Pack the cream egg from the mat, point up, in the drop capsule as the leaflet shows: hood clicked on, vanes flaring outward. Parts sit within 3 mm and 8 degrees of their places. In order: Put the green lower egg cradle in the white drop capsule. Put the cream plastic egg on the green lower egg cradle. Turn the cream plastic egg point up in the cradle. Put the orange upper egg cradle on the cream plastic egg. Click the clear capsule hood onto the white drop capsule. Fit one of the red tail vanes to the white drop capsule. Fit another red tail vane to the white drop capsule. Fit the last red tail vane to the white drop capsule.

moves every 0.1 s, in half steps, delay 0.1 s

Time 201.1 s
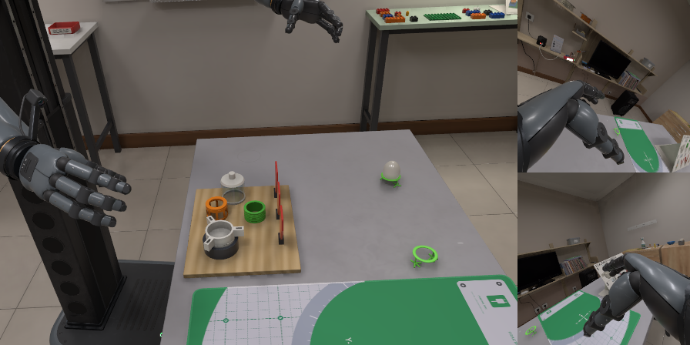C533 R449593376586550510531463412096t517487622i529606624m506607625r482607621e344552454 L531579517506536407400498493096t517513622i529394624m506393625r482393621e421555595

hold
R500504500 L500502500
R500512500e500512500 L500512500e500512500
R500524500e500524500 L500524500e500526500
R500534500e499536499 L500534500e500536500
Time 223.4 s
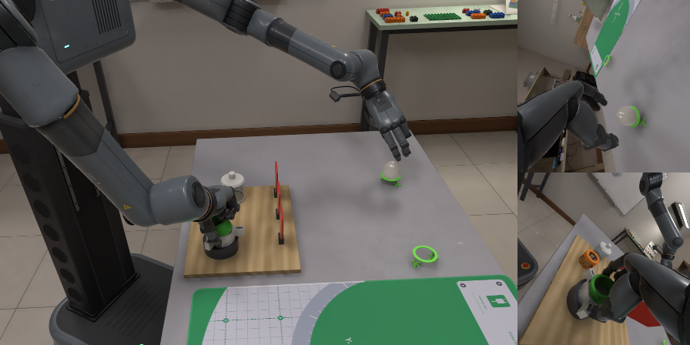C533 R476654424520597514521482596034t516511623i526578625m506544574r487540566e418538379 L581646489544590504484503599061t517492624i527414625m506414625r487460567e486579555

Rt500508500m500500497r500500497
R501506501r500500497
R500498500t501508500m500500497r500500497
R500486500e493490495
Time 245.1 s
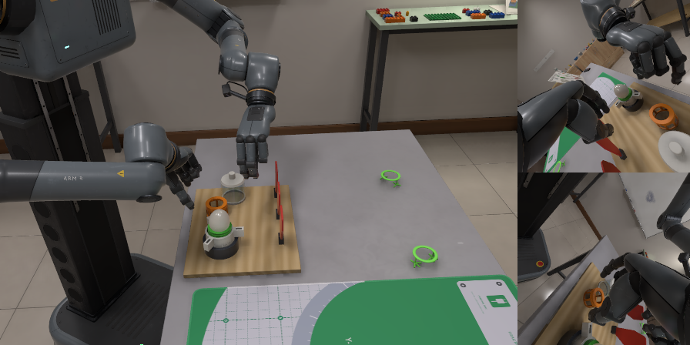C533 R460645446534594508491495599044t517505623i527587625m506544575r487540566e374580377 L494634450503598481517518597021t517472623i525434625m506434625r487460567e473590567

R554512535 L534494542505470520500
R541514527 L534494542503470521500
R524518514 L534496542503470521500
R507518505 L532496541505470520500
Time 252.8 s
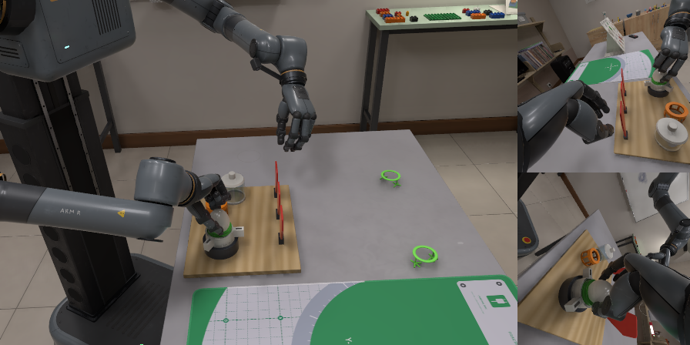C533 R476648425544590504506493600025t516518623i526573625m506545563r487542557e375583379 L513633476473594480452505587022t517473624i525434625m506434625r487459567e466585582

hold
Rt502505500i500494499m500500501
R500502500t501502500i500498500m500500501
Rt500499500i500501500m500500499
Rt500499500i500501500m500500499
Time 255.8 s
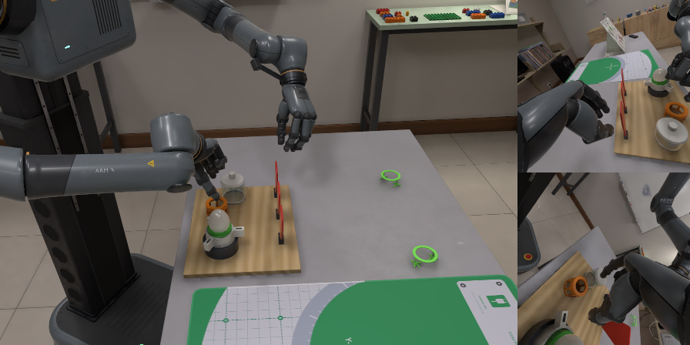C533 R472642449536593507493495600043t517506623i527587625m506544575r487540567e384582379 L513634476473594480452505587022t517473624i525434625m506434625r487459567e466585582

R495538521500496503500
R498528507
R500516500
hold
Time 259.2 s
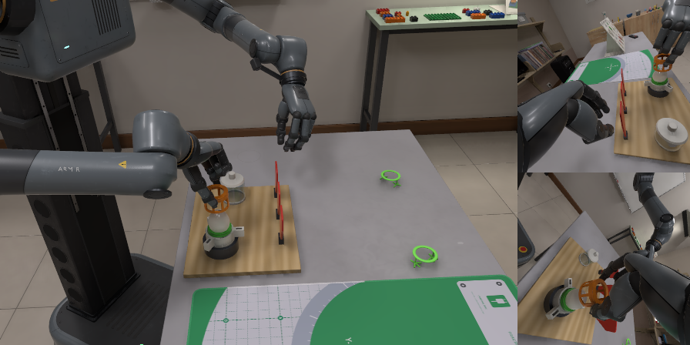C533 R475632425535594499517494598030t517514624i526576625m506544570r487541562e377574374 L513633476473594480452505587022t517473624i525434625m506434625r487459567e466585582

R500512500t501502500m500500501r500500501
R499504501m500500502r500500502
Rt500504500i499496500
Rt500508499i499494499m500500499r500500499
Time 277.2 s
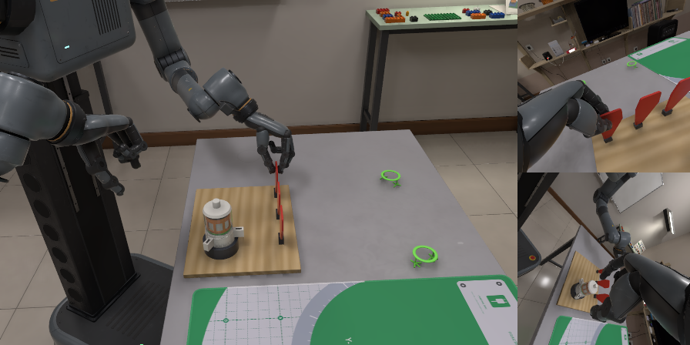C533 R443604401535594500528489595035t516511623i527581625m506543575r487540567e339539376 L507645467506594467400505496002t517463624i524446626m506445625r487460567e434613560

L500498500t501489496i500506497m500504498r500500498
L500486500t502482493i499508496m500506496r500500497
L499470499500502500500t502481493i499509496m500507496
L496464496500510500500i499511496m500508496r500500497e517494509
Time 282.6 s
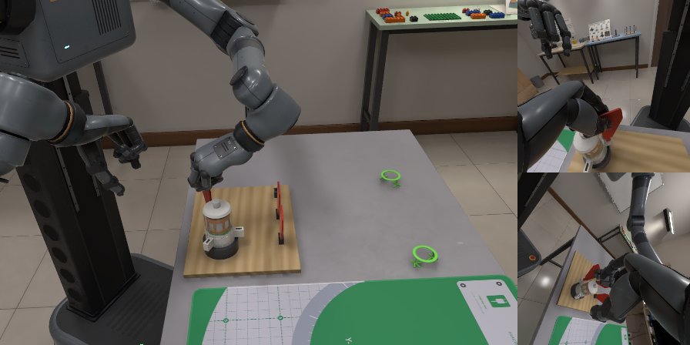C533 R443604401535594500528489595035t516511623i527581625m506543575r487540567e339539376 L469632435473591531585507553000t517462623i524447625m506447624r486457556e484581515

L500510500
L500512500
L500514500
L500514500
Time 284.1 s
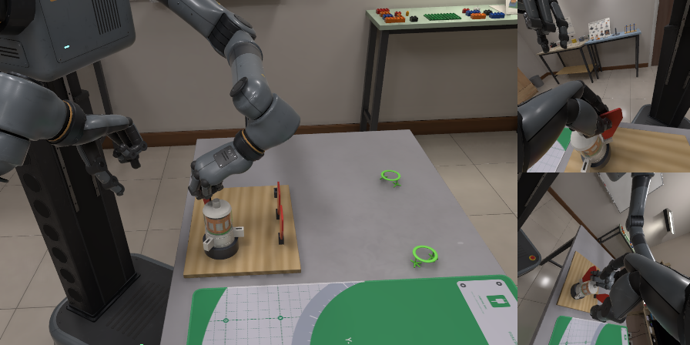C533 R443604401535594500528489595035t516511623i527581625m506543575r487540567e339539376 L469636435473591531585507553000t517463624i524446625m506446624r486457556e482582514

Lt500502500i500498500m500497500
Lt500502500i500497500m500497500
Lt500506500i501491500m500493500r500502504
Lt499504500i501493499r500503506
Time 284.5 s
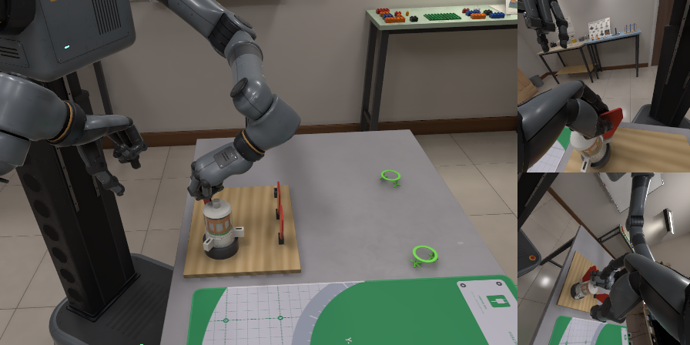C533 R443604401535594500528489595035t516511623i527581625m506543575r487540567e339539376 L469637435473591531585507553005t518465624i524444625m506443625r486457556e482582514

Lr500502507
Lr500501506
L500492500t500503500i500496500m500496500r500500504
L499478501r500500503
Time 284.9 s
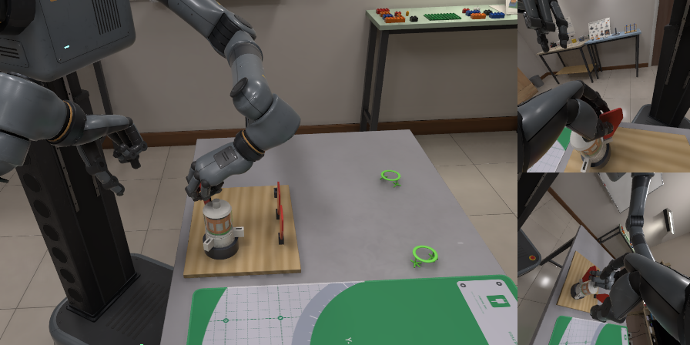C533 R443604401535594500528489595035t516511623i527581625m506543575r487540567e339539376 L469637435473591531585507553015t517469624i525437624m506437625r487460563e482582514

L503464503497500500500t500503500
L511456506493502498500e518484516
L525462510487508495500
L539478513479514492500
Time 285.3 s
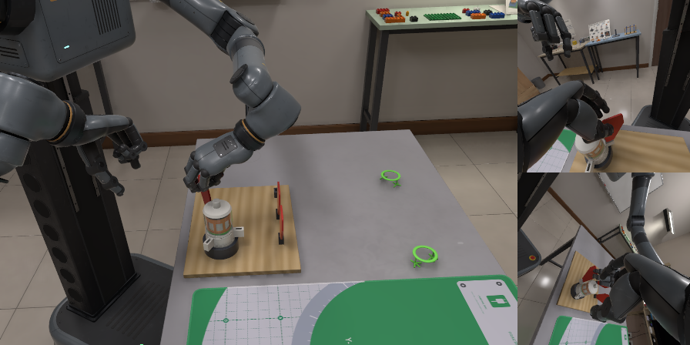C533 R443604401535594500528489595035t516511623i527581625m506543575r487540567e339539376 L470630435474592529585508552022t517472624i525434625m506434625r487460566e485580516

L547494516473518492500
L550502519472520490500
L549504518472520490500
L552506518472520490500
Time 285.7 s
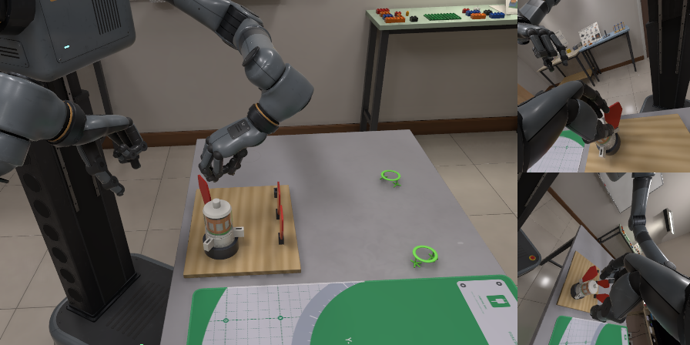C533 R443604401535594500528489595035t516511623i527581625m506543575r487540567e339539376 L480627438483597515591510540022t517472624i525434625m506434625r487460566e487578521

L552508518471520489500
L552508518471518489500
L550508519472518490500
L552508518472518490500
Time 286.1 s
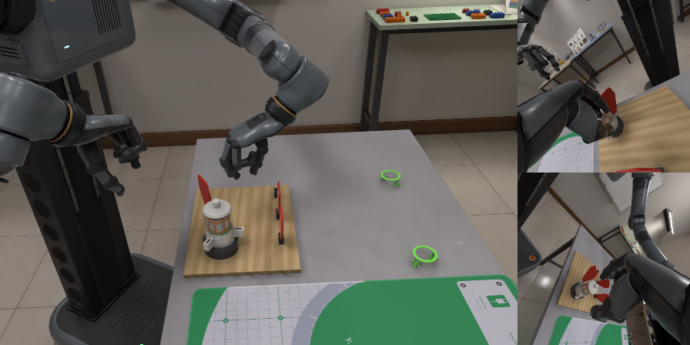C533 R443604401535594500528489595035t516511623i527581625m506543575r487540567e339539376 L491629441491599495597510524022t517472624i525434625m506434625r487460566e488579527

L549510518474518489500
L546512517475518490500
L542514516478516491500
L535514511482512492500
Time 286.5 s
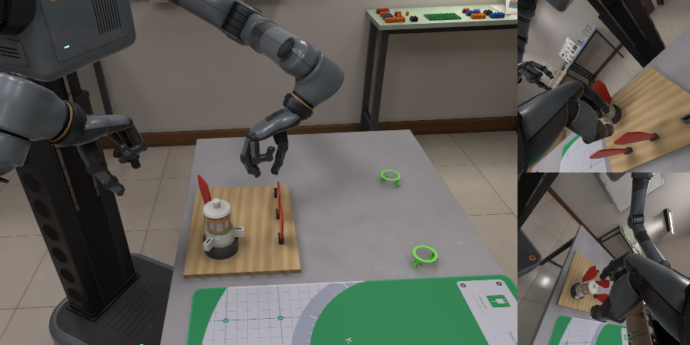C533 R443604401535594500528489595035t516511623i527581625m506543575r487540567e339539376 L502631444496597476599506509022t517472624i525434625m506434625r487460566e489579531

L522516507487508495500
L511520503
L501518501
hold
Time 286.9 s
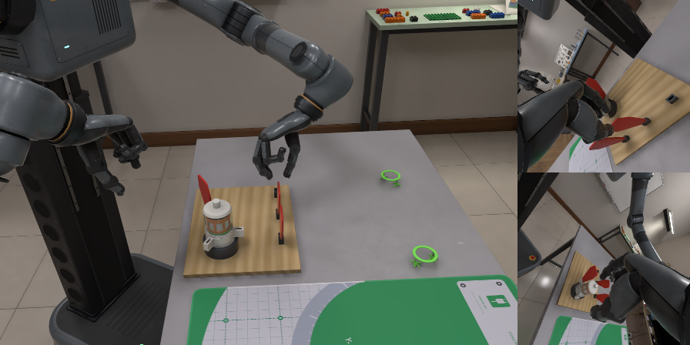C533 R443604401535594500528489595035t516511623i527581625m506543575r487540567e339539376 L507634446498594467600503502022t517472624i525434625m506434625r487460566e488580532

hold
hold
hold
hold
L501510499499502501500
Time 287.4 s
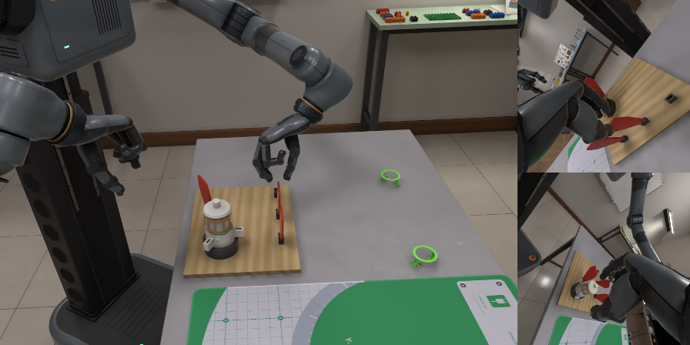C533 R443604401535594500528489595035t516511623i527581625m506543575r487540567e339539376 L507636446498594467600503502022t517472624i525434625m506434625r487460566e488580532

L501522499497502503500t500497500i500503500m500503500
L500532500t500496500i500501500m500501500
L501538501t501491498i500504499m500503499r500500498
L500532500t500495500i500504500m500504500r500500501
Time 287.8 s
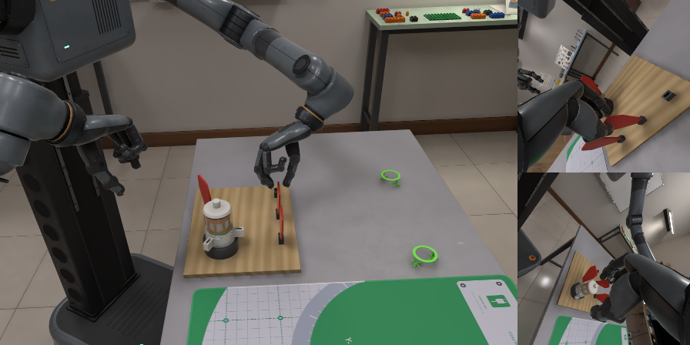C533 R443604401535594500528489595035t516511623i527581625m506543575r487540567e339539376 L507641445496594466600504501018t517470624i525435625m506435624r487460566e487581531

L499522501t500496500i500504500m500504500r500500501
L499510501499500499500i500503501m500504501
Lt500497500i500504500m500505500
Lt500496500i500505500m500505500
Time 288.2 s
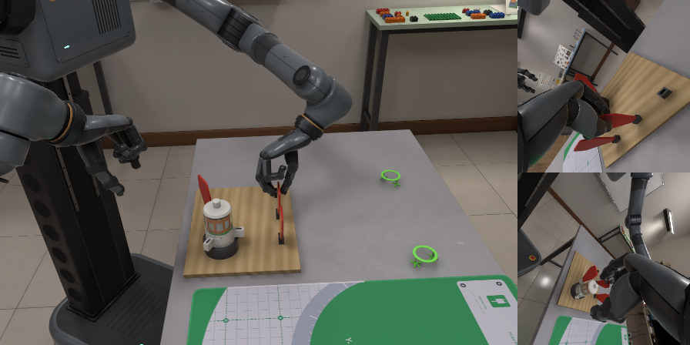C533 R443604401535594500528489595035t516511623i527581625m506543575r487540567e339539376 L507645445497594465600504501008t517465623i525440625m506440625r487460567e486583530

Lt500496500i499506500m500506500
Lt500496500i499505500m500505500
Lt500499500i500503500m500501500
L500498500t501492497i500503498m500503498r500500499
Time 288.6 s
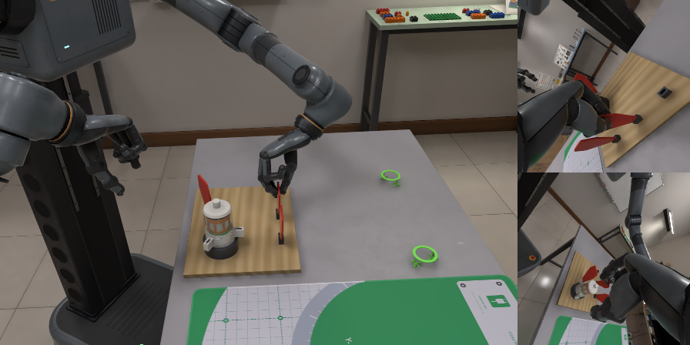C533 R443604401535594500528489595035t516511623i527581625m506543575r487540567e339539376 L507645445497594465600504501001t517463624i524445625m506445625r487460567e486583530

L500484500t502485494i500506497m500506496r500500497
L500466497500502500500t502481492i499508496m500508495e511484506
L491450481499506501500t502483493r500500497
L476442459499514501500i499510496m500508496r500500497
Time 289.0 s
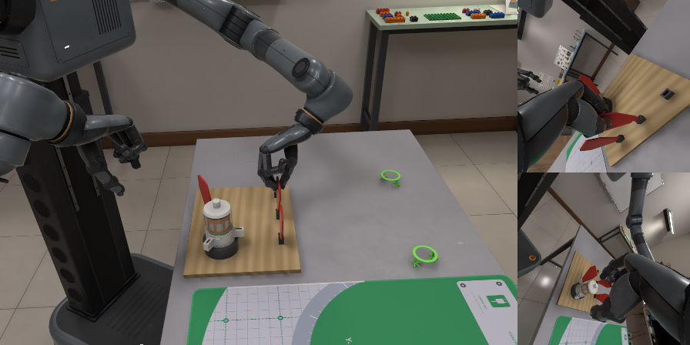C533 R443604401535594500528489595035t516511623i527581625m506543575r487540567e339539376 L507640445497594465600504500000t517460623i524445625m506446624r487459564e487581531

L461440438499522501500r500500497
L452444422497528503500r500500497
L444446418497530503500
L436444425497530503500r500500497
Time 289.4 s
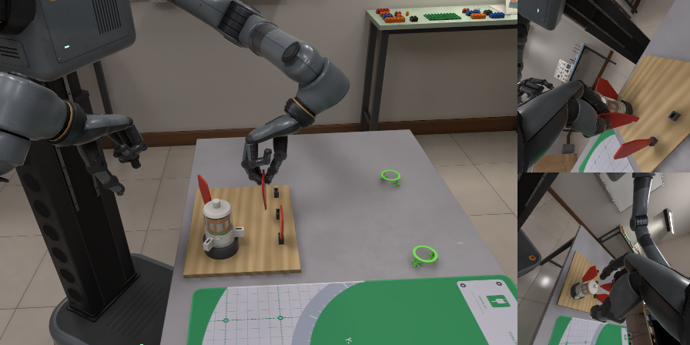C533 R443604401535594500528489595035t516511623i527581625m506543575r487540567e339539376 L498628431489593465598505483000t517460623i524445625m506446624r487459561e488576520

L426442438497530503500
L419444447496530501500e488470443
L413446455496530501500r500499498e496458452
L414456463497530503500e498450456
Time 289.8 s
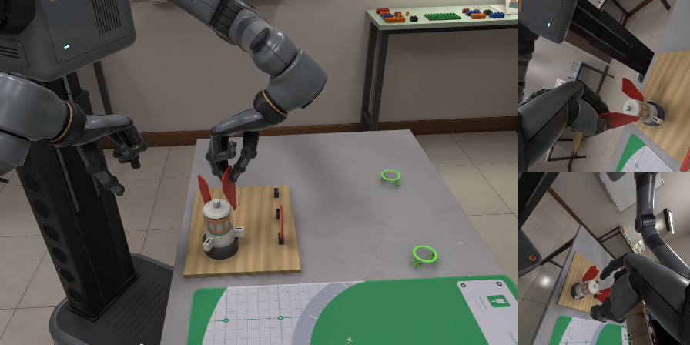C533 R443604401535594500528489595035t516511623i527581625m506543575r487540567e339539376 L484617419481592466593506464000t517460623i524445625m506446624r487459558e485570505

L433508475497522503500e489478461
L458560484499512501500r500498499
L480578494499506501500
L494568497
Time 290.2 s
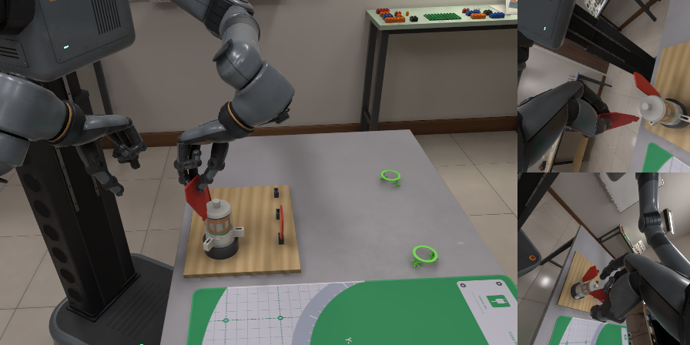C533 R443604401535594500528489595035t516511623i527581625m506543575r487540567e339539376 L469620412474591468585506448000t517460623i524445625m506446624r486458556e482566497

L500550500
L499532501
L499516501
hold
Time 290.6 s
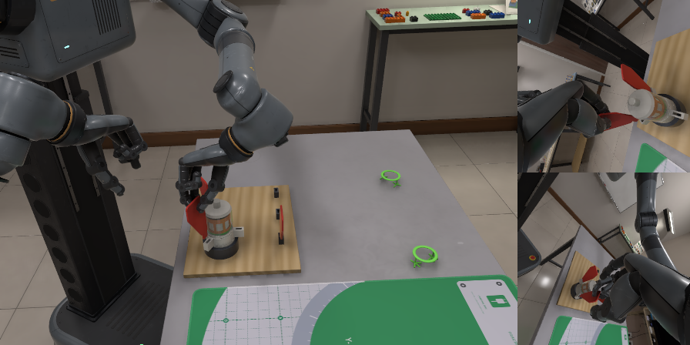C533 R443604401535594500528489595035t516511623i527581625m506543575r487540567e339539376 L468630412474591468585506448000t517460623i524445625m506446624r486457556e479570494

hold
hold
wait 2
L504502502500504500500
L508504503501508499500
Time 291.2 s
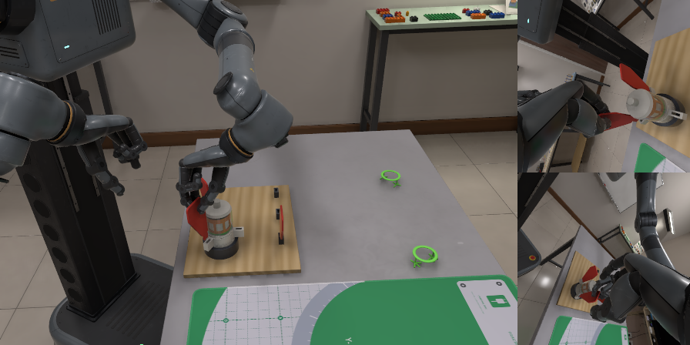C533 R443604401535594500528489595035t516511623i527581625m506543575r487540567e339539376 L469630412474591468585506448000t517460623i524445625m506446624r486457556e478570494

L508504503501508499500
L506504503500506500500
L501504501
L497504500
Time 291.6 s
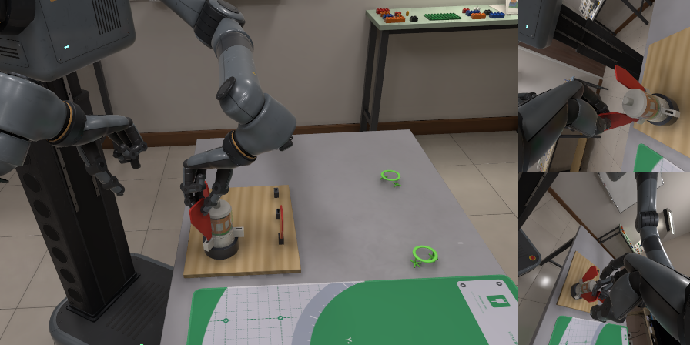C533 R443604401535594500528489595035t516511623i527581625m506543575r487540567e339539376 L470631413472591470582506443000t517460623i524445625m506446624r486457556e477569492

L494506500
L494508500
L497510500
L500512500
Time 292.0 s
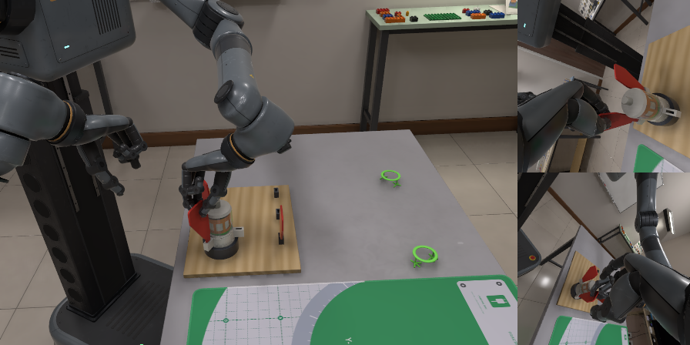C533 R443604401535594500528489595035t516511623i527581625m506543575r487540567e339539376 L469633413472591470582506443000t517460623i524445625m506446624r486457556e476569492

L501514501
L501514501
L501510501
L501508501
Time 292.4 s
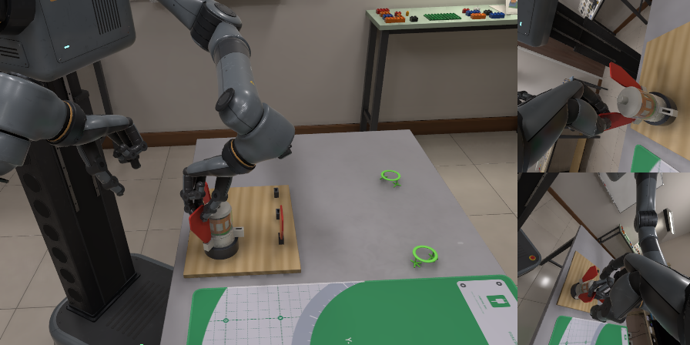C533 R443604401535594500528489595035t516511623i527581625m506543575r487540567e339539376 L470635413472591470582506443000t517460623i524445625m506446624r486457556e475570491

hold
hold
hold
hold
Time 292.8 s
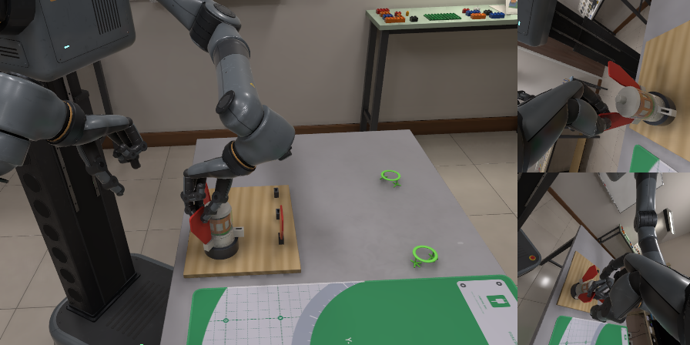C533 R443604401535594500528489595035t516511623i527581625m506543575r487540567e339539376 L470636413472591470582506443000t517460623i524445625m506446624r486457556e475570491

hold
Lt501492497i500505498m500504498
Lt500501500i500501500m500501500
Li500499500m500499500
Lt500501500i500498500m500498500
Lt500501500i500497500m500497500
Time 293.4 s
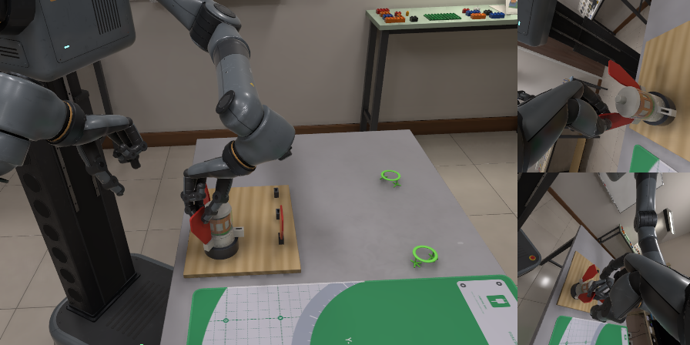C533 R443604401535594500528489595035t516511623i527581625m506543575r487540567e339539376 L470636413472591470582506443002t517462623i524444625m506445624r486457556e475570491

Lt500502500i500497500m500497500
Lt500506500i500495500m500495500r500502504
Lt500505500m500495500r500501505
Lr500501505
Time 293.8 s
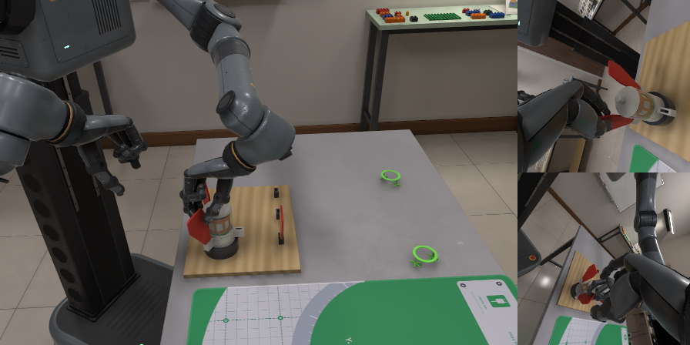C533 R443604401535594500528489595035t516511623i527581625m506543575r487540567e339539376 L470636413472591470582506443009t517466623i525439625m506440624r487458558e475570491

Lt500502500r500501506
L500492500t500505500i500496500m500496500
L500480500r500501504
L504466502500498500500
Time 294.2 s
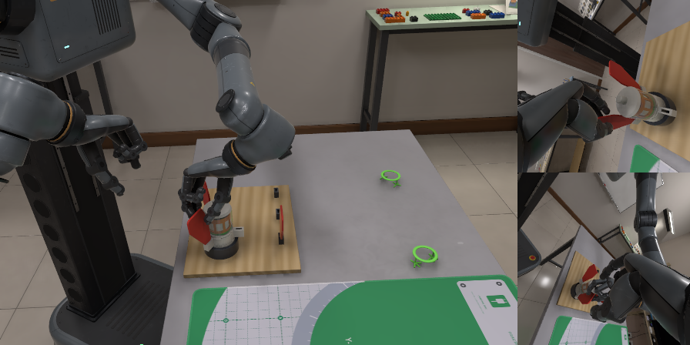C533 R443604401535594500528489595035t516511623i527581625m506543575r487540567e339539376 L470635413472591470582506443018t517470623i525436625m506436624r487459565e475570491

L513454505501494499500e527484521
L532460511501486499500r500500501e531484528
L556482516503474497500e528494534
L570500520504466499500e525500536
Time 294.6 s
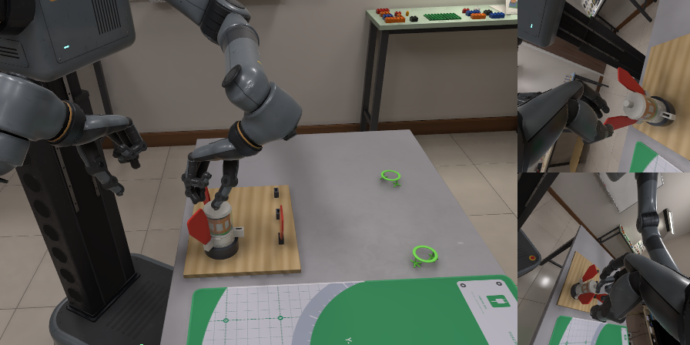C533 R443604401535594500528489595035t516511623i527581625m506543575r487540567e339539376 L475627414476592468586505450022t517473623i525434625m506434624r487459566e480568495

L574508521504466499500
L574508521503466497500
L574510521503464497500
L571512521503466497500
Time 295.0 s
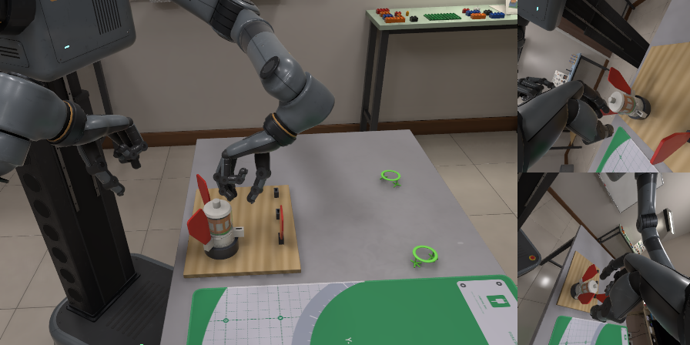C533 R443604401535594500528489595035t516511623i527581625m506543575r487540567e339539376 L491629419486593466596505474022t517473623i525434625m506434624r487459567e485568503

L567512520503468497500
L559514517503472497500
L548518513503478497500
L531520507503486497500
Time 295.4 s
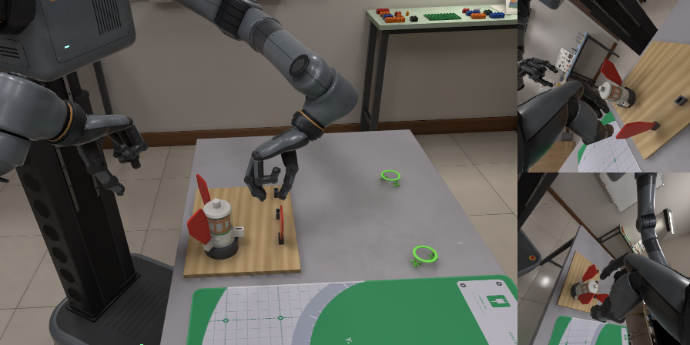C533 R443604401535594500528489595035t516511623i527581625m506543575r487540567e339539376 L505632423495594466600504497022t517473623i525434625m506434624r487459567e487569508

L514520503501492499500
L503514500
L500508500
hold
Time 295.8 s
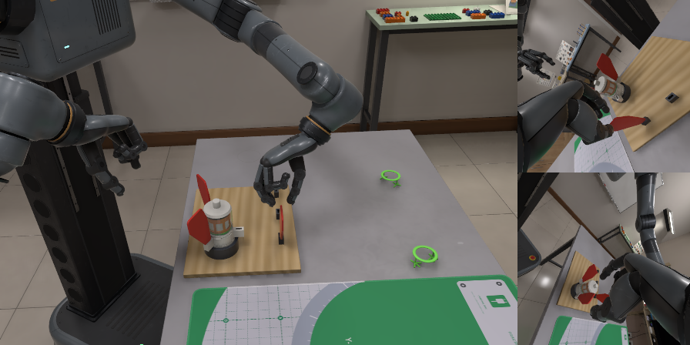C533 R443604401535594500528489595035t516511623i527581625m506543575r487540567e339539376 L508635424498594467600503502022t517473623i525434625m506434624r487459567e487569507

hold
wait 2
L499510501
L498522504499502501500t500498500i500503500m500502500
L500534503i500501500m500501500
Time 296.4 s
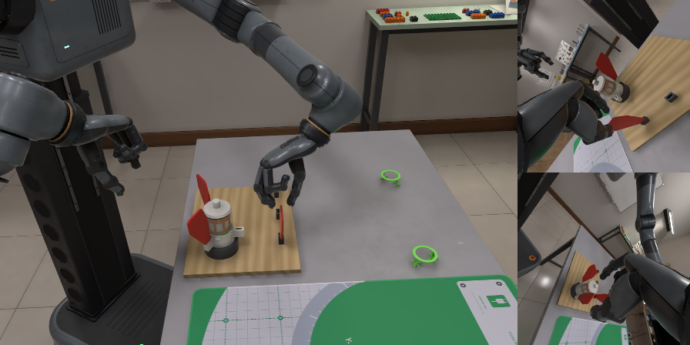C533 R443604401535594500528489595035t516511623i527581625m506543575r487540567e339539376 L508637424498594467600503501022t517473623i525434625m506434624r487459567e487570507

L500538500t501494499i500503499m500503499r500500498
L499532499t500497500i500504500m500504500r500501500
L500520500t500497500i500504500
L501508501m500503501r500500501
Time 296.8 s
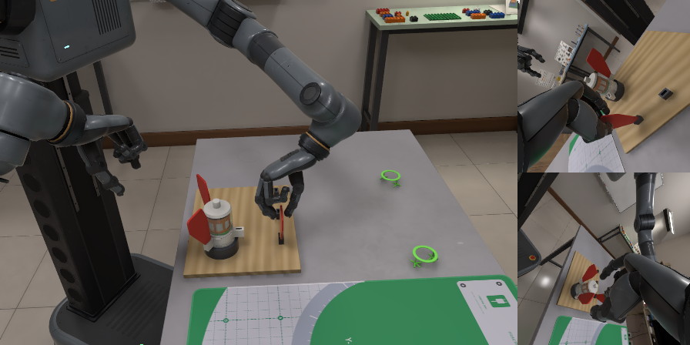C533 R443604401535594500528489595035t516511623i527581625m506543575r487540567e339539376 L508644424497594466600504501014t517468623i525438624m506438624r487460566e483571502

L499502501t500498500i500505500m500504500
Lt500497500m500505500
Lt500497501i500505500m500505500
Lt500497501i500505500m500505500
